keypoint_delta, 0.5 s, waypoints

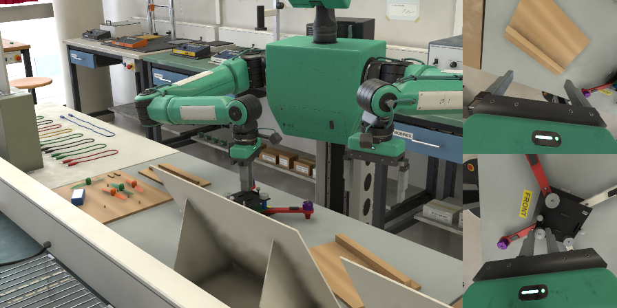R 20 602 1456, 0 100 0, -37 0 -93, 23. L 294 509 1171, 0 100 0, -79 0 61, 110. Base. Camera 680, -1 33 94, 100 4 0

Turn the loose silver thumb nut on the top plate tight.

R500500499506500509494500493 L500500500
